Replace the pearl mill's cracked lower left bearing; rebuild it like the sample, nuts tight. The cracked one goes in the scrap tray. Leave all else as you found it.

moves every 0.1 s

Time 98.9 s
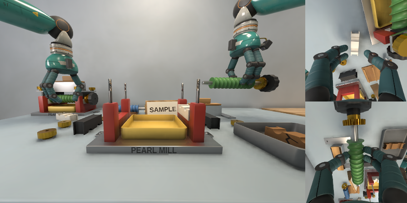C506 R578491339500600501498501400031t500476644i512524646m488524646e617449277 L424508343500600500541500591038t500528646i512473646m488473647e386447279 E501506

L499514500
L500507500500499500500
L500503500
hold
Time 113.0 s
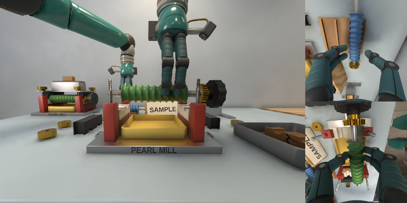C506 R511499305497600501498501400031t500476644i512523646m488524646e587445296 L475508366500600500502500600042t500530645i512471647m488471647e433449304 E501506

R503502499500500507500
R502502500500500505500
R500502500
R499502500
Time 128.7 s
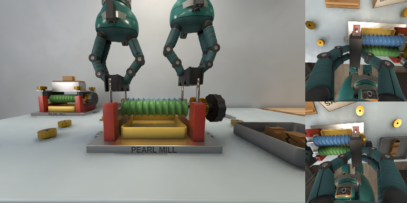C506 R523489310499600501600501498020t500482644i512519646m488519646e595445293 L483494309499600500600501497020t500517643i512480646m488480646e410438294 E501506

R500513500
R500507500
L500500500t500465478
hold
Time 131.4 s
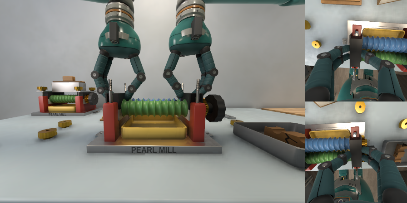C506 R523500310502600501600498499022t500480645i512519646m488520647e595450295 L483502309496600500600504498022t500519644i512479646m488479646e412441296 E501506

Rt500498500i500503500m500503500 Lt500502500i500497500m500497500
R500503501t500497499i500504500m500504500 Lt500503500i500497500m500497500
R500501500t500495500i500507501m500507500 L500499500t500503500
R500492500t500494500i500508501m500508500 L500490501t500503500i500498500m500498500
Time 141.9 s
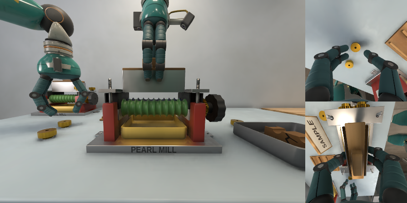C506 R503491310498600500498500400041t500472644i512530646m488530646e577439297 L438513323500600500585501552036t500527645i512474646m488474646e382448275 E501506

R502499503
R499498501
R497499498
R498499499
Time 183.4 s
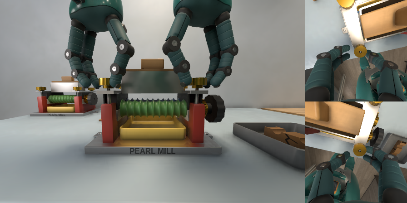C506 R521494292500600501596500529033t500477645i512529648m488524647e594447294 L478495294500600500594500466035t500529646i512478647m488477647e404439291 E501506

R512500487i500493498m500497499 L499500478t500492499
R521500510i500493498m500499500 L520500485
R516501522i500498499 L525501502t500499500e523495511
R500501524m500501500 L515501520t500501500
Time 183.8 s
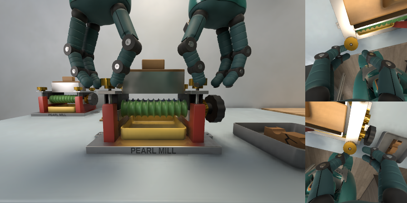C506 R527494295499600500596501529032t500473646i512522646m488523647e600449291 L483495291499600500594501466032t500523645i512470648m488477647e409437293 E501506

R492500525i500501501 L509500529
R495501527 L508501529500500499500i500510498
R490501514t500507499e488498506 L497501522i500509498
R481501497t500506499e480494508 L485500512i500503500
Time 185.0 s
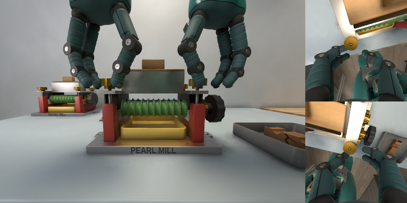C506 R527494295499600500596501529033t500473646i512522646m488522646e600449291 L483495291499600500594501467033t500523646i512469648m488477646e409437293 E501506

R492500525 L509500529
R495501526t500505499 L507501529t500501500i500510498
R490501514t500507499 L497501522i500509498
R481500498 L484500512i500503500m500506499
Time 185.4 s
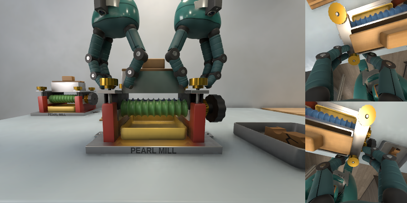C506 R522494302500600500596500529030t500476646i512523646m488522646e596450294 L484495301499600500594500467030t500524646i512478646m488475647e410439294 E501506

R486499483t500502500e490493503 L482500495i500500501
R498500473t500499500 L487500482i500499501m500502500
R504500467 L487500476i500499500
R504500469i500499500m500493499 L484501475t500494499
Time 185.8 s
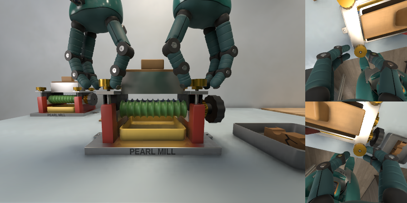C506 R521495292500600501596500529033t500476646i512529647m488524647e594448294 L478495294500600500594500467035t500530647i512477647m488478647e404440291 E501506

R512500487m500498500 L499501478t500492498m500499500e501493497
R522500510i500492499 L520501484
R516501522i500497500 L525500502t500499500
R500501524i500499500 L516499520
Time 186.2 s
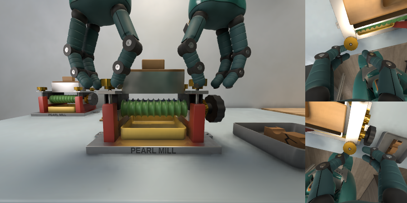C506 R527494295499600500596501529033t500473646i512522646m488523647e600449291 L483495291499600500594501467033t500523645i512469648m488477647e409437293 E501506

R492500525i500501500 L509500529
R494501527t500505499e493500504 L507501530t500501500i500510498
R490501514t500507499 L497501522i500509498
R481500497t500507499 L484500512i500503499m500506499
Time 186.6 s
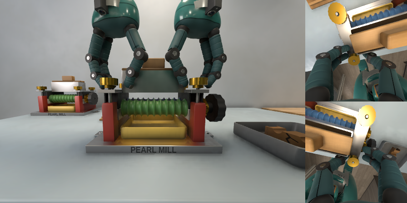C506 R522494302500600500596500529030t500476646i512523646m488523647e596449294 L484495301499600500594500467031t500524646i512478646m488475647e410439294 E501506

R486499482t500502500 L482499495
R498500473t500499500 L487500482i500499501m500502500e488495491
R504500468 L488501476
R504500470m500493498 L484501475t500494499
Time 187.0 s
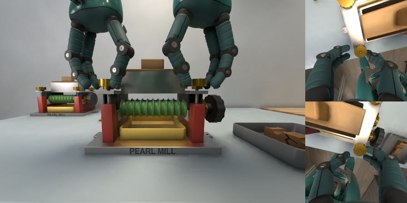C506 R521495292500600501596500529034t500476646i512530648m488524647e594448294 L478496294500600500594500467035t500530646i512477647m488477647e404439290 E501506

R513500488i500493499m500497499 L499501478t500492499
R522500509i500492499m500499500 L520500485t500494499
R516501522i500497500 L525500502t500499500
R500501523i500499500m500501500 L515500517
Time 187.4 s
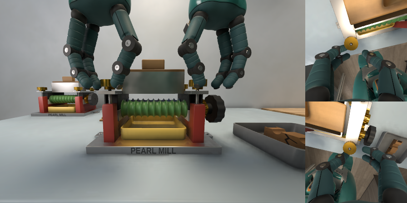C506 R527495295499600500596501529033t500473646i512522647m488523647e600450291 L483495291499600500594501467033t500523646i512469648m488478647e408438293 E501506

R492500515i500501500 L505500518i500505499
R496501509t500505499 Li500510498
Rt500506499 Li500510497
Rt500507498 Li500510497
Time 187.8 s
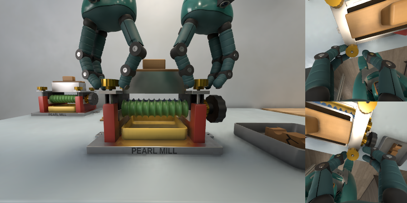C506 R525495298500600500596500529035t500471646i512523647m488523646e599450293 L484496294499600500594501467032t500524646i512471648m488477647e410439294 E501506

Rt500508498 Li500511497
R502500504t500509498 L503500504i500512497
R502500513t500510498 L507500514i500513497e506499502
R499500518 L506500521i500513497
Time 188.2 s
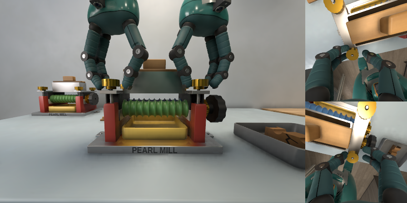C506 R525494301500600500596500529033t500473646i512523647m488523646e598450293 L485495298499600500594501467031t500524646i512479646m488472648e411438294 E501506

R488501509500500500500t500511497e487497506 L494500519i500511497m500504499
R481500495t500509498 L483500509i500499500m500506498
R489499480t500501500 L483500492i500494502
R501500472t500496501 L489500480i500493502m500501500
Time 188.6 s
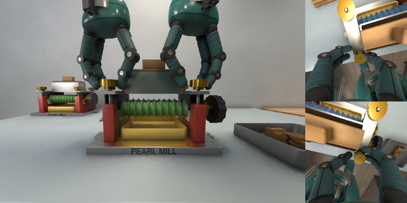C506 R520495297500600500596500529027t500482644i512523647m488529647e594449295 L481496299501600500594500467032t500528647i512481646m488478646e407439292 E501506

R504500467t500494501m500494499 L486500475
R505500472t500495501m500494499 L486500477i500497501
R515500492i500493499m500498500 L504500479t500493498
R522500513i500493499 L522500487
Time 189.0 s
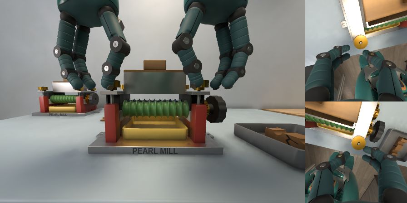C506 R526495291500600501596500529030t500476645i512524647m488523646e599449293 L480496290500600500594500466030t500524645i512477647m488477647e405438290 E501506

R513501523i500498499 L523501506t500499500
R497500524 L513501522
R492500526i500501500 L509500529i500506499e509503506
R494501525t500506499 L506501528i500510498e506502504
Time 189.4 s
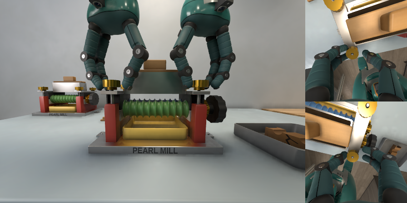C506 R525495301500600500596500529035t500471646i512523646m488523647e599451293 L485496298499600500594500467033t500524646i512474647m488473647e412439294 E501506

R488501511t500507499 L495500522i500508498e493503498
R481500494t500506499 L484500509i500502500
R488500480t500501500 L482500491
R500499472e503492496 L487500480
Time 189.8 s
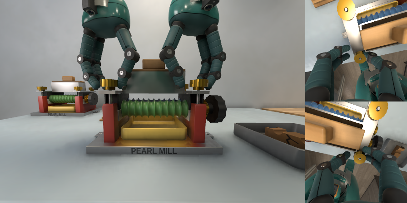C506 R520495297500600500596500529032t500477645i512523647m488529648e594450295 L481496299501600500594500467035t500529647i512478647m488477647e407439292 E501506

R504500468 L486501475i500499500
R505500472t500499500m500494499 L486501476t500493498
R515500492i500493499m500498500 L504500479t500492498
R522500513i500493499 L523500488t500496499
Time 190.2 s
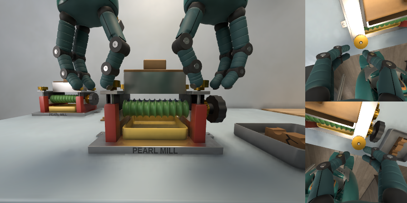C506 R525495291500600501596500529030t500476646i512524647m488522647e599449293 L480496290500600500594500466029t500523645i512477647m488477647e405438290 E501506

R513501523i500497500 L524500506t500499500e521495510
R497501524i500499500 L513500522t500501500
R492500526i500501500 L509500530i500507499
R494501525t500506499i500501500 L506502529i500511498
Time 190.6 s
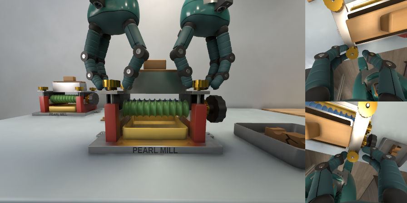C506 R525495301500600500596500529034t500471646i512523647m488523647e599451293 L485496298499600500594501467033t500524645i512474647m488473648e412438294 E501506

R488501511t500507499 L494501521i500508498
R481500494t500505499 L483500508i500502499
R488499480t500501500e491493502 L483499491i500499500m500503499
R500500472t500499500 L488500480m500501500
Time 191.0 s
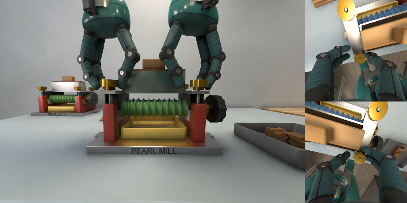C506 R520495298500600500596500529032t500477646i512523647m488529648e594450295 L481496299501600500594500467034t500528646i512478646m488477647e407440292 E501506

R504501467m500494498 L486501475
R506500472m500494498 L486501476t500494499
R515499492i500492498m500498499 L504500479t500492499
R522500513i500493498 L522500488t500495499e523493510
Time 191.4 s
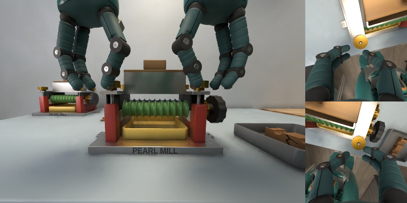C506 R525495291500600501596500529030t500476646i512523647m488522646e598449293 L480496290500600500594500466029t500524645i512477646m488477647e405439291 E501506

R513501523i500498500 L523501506t500499500e521496510
R497501523 L513500522t500501500e512501507
R492500526 L509500530
R494501525t500506499 L506502528i500510498
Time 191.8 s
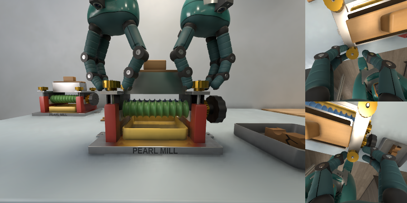C506 R525495301499600500596501529034t500471647i512523647m488522646e599451293 L485496298499600500594501467033t500524645i512474647m488473648e412438294 E501506

R488501511t500507499 L495501521i500507499
R481501495t500506499 L484500509i500502500
R488500480t500501500 L482499492m500503499
R500499472t500499500e503492496 L488500480
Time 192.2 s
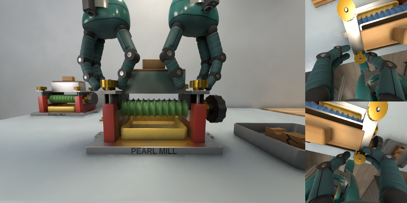C506 R520495297500600500596500529032t500477646i512523647m488529647e594451295 L481496299501600500594500467034t500529646i512478646m488477647e407440292 E501506

R504500467 L486501475i500499500
R506500470i500498499m500494499 L486500476t500493499
R515499491i500492498m500498500 L504500479t500491498m500499500e506492500
R522500513i500494498 L522500488t500496499
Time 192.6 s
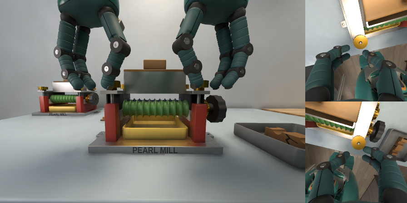C506 R525495291500600501596500529030t500476646i512523647m488522646e599449293 L480496290500600501594500466029t500523645i512477646m488477647e405438290 E501506

R512501523i500498500m500501501 L523500506t500499500
R497500525m500501500 L514500522t500501500
R492500526i500501500 L509500530
R493500529 L506501530t500501500i500511498
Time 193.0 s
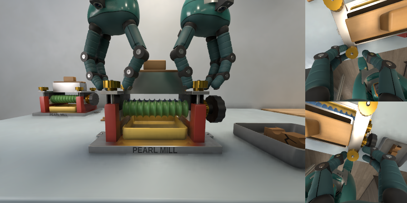C506 R525495301500600500596500530035t500471647i512523646m488523647e599451293 L485496298499600500594501467034t500523645i512474647m488472647e412438294 E501506

R487502513t500507498 L494501522i500509498
R481500495 L483500508i500503500m500506499
R488499479t500501499 L482499491
R500499472 L488500480i500498501m500501500e488495491
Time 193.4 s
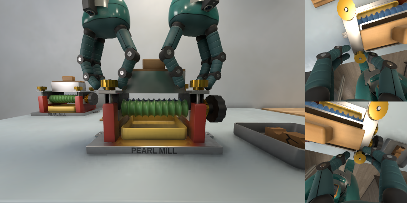C506 R520495297500600500596500529033t500477645i512523646m488530648e594451295 L481496299501600501594500467034t500529646i512478646m488477647e407440292 E501506

R504500468m500494499 L486501475
R506500471t500499501i500498500m500493499 L486501474t500493499
R515499491i500492499m500497500 L504500478t500491499
R522500513i500493499m500499500e523500487 L522500488t500495499
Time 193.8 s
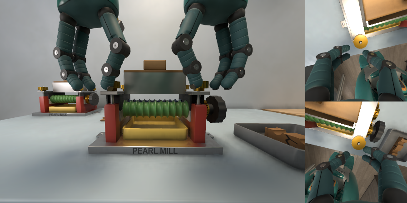C506 R525495291500600501596500529030t500475646i512524647m488522647e598450293 L480496290500600501594500466029t500523646i512477647m488477647e405438290 E501506

R513501523i500498500m500501500e511503495 L523500507t500499500
R497501521e493502504 L512500519t500501500
R491500514e492501505 L504500516i500506499
Rt500504499 Li500511498
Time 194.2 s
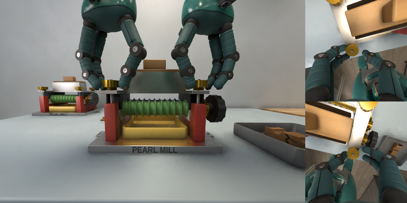C506 R525495298500600500596500530034t500472647i512522647m488523647e599450293 L484496295500600500594500467032t500523645i512471648m488477647e411438294 E501506

Rt500505498 Li500510497
Rt500506498 Li500510497
R502500504t500508498 L503500503i500511497
R502500513t500509498 L507500514i500512497
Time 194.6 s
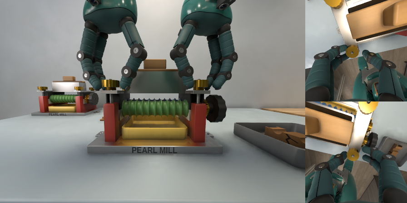C506 R525495299499600500595501530035t500471646i512522647m488523647e599451293 L485496296499600500594501467033t500524645i512472648m488476647e411438294 E501506

R499500518t500510498 L506500522i500513497m500501500
R489501510 L495500521i500515496e493501497
R482501496t500508498 L485499510i500516496m500505499
R489499481t500501500 L486499492i500514496
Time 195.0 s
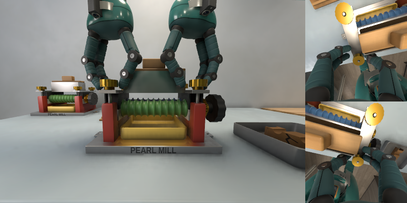C506 R520495300500600500596500529026t500481644i512522647m488526647e594451295 L481496301500600500594500467027t500524646i512483645m488477647e408439293 E501506

R501499477t500496501 L493500482i500503499m500501500
R507500488m500494499 L503500485i500494502
R507500500500498500500t500503501m500499499 L507500493t500498499i500500503m500505500
R504500503500491500500t500504501 L505500498i500500502
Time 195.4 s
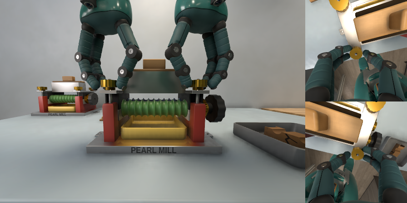C506 R522495297500600501595500532027t500479645i512524647m488524646e596450294 L483496297500600500594500467028t500525646i512481647m488479647e408438293 E501506

R501500502500487500500m500503500 L502500500i500498501m500505500
Rt500501499i500498499m500498500 L501500500500502500500t500497499i500503499m500502499
R501500500500499500500t500513494i500489496m500488497 L501500500500503500500t500480493i500516494m500514495
R501500500500503500500t500527485i500477491m500476492 L501500500500503500500t500465483i500528487m500526488
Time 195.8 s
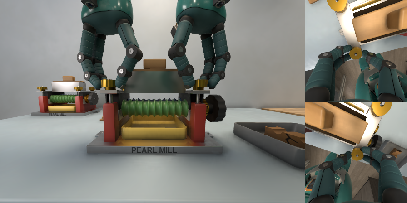C506 R522495297499600501592500540021t500482645i512519645m488521645e596451295 L483496297500600500593501464020t500520644i512482646m488483646e409438293 E501506

R501500500500506500500t500538474i500469485m500468485 L501500500500506500500t500462477i500534482m500532483
R501499501500512500500t500538474m500472487 L501499500500512500500
R501499501500515500500t500538475i500470486m500471487 L501499500500514500500t500464477i500534482m500531483
R501499501500510500500i500471486 L501499500500509500500t500464478i500533483
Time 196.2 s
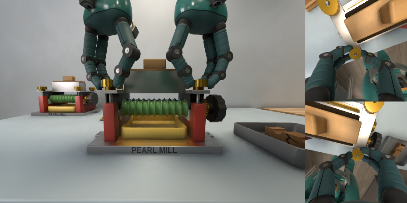C506 R522495297500600500597500526017t500484644i512518645m488519645e596451294 L483496297499600500587501450017t500518643i512484646m488484646e409440293 E501506

hold
hold
R501499500500509500500 L501499500500510499500
R501499500500516500500 L501499500500521500500
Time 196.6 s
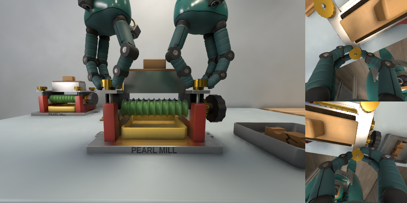C506 R522495297500600501598500518017t500484644i512518645m488519645e596450294 L483496296500600500581500441017t500518643i512484646m488484646e409440294 E501506

R502499500500520500500 L500499500500526500500e499503501
R502499500500521500500 L501499500500528500500
R501499500499520500500 L501499500500527500500
R502499500499518500500 L501499500500523500500
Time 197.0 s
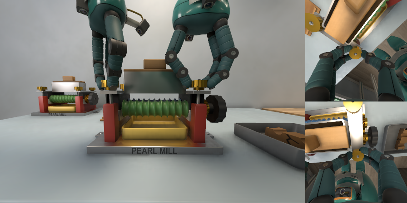C506 R522495298500600500600500491017t500484644i512516644m488521646e596449294 L482496296499600500554501416017t500518643i512483646m488486645e409442294 E501506

R502499498500512500500i500473487m500468485 L501499500500514500500
R501499496500505500500 L502499501500507499500i500534482m500528485
Rt500536476i500478489m500468484
hold
Rt500528485i500484493m500476490 Lt500472486i500527488m500521490
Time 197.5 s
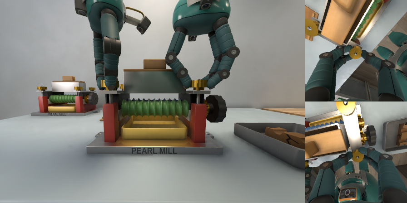C506 R522495298500600501599500484015t500485644i512513644m488521646e596449293 L482496296500600500547500412017t500518643i512483646m488486645e408443295 E501506

R501500496t500510496i500494498m500491498e500495498 Lt500490496i500510497m500508497
Rt500499500i500501500m500501500e500495498 L502500501t500501500i500499500m500499500
Rt500498500i500502500m500502500 Lt500502500i500498500m500498500
Rt500498500i500503500m500503500 Lt500502500i500497500m500497500
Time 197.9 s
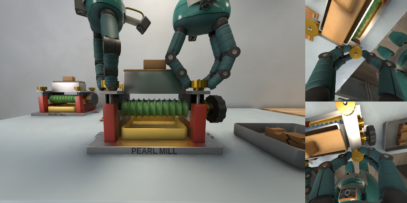C506 R523495298500600501599500484020t500482644i512515645m488522646e596448293 L482496296500600500547500412022t500521644i512481647m488484646e408443295 E501506

R500500496t500497500i500504500m500504500 L503500500t500503500i500496500m500496500
R500498496t500493500i500510501m500505500 L502497500t500507501i500492500m500490500
R500489497t500491501i500511501m500503500 L501489499t500507501m500490500
R501480499t500492501i500510501 L499480499m500490500
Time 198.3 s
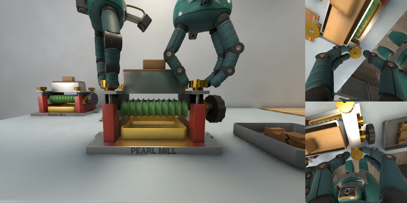C506 R522493297500600500599500484032t500475645i512523646m488527646e596447293 L483494296500600500546500411035t500527645i512475647m488476646e408443295 E501506

R509474499t500494501m500502500 L491474499t500503501i500496500m500495501e495487491
R519472498t500495501i500505501m500504501 L481472499t500504501i500495500m500495501e485487485
R533476497t500493500i500507500m500508500 L468477498t500507500i500493500m500494500e473494480
R543482496t500496500i500504500m500505500 L457483497t500504500i500495500m500497500e464499474
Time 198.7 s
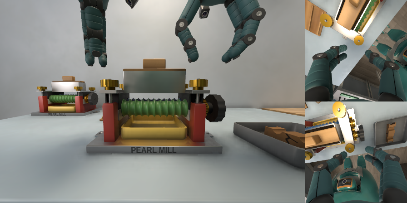C506 R531482297500600501599501484045t500468646i512531646m488530647e602442287 L475483296500600500546500411046t500532645i512469647m488469647e402438289 E501506

R547487496t500491500i500510500m500510500 L452486497t500509500i500490500m500491500e462502470
R545489496t500497500i500504500m500504500 L455487498t500504500i500496500m500496500e466503470
R535491497t500491500i500509500m500509500 L465491498t500509500i500491500m500491500e475503476
R524493498 L476494499e484502483
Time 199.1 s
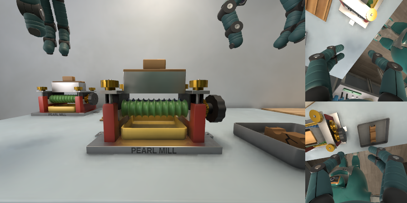C506 R549477295499600500599501484059t500462646i512538646m488538647e617443275 L457478295500600500546500411060t500539645i512462647m488462647e387439276 E501506

R513496500 L486497500
R507498500 L493498500
R503499500 L497498500
hold
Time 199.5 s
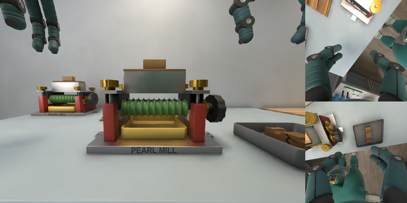C506 R553476294500600500599500484069t500456646i512543646m488543647e619443272 L452477295500600500546500411069t500544645i512457647m488457647e384440273 E501506

hold
hold
hold
hold
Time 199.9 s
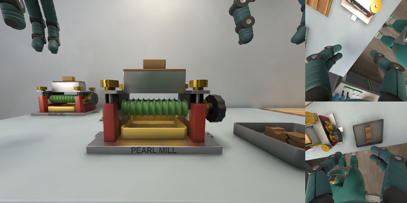C506 R553476294500600500599500484069t500456646i512543646m488543647e619443272 L452477295500600500546500411070t500544645i512457647m488457647e384440273 E501506

hold
hold
hold
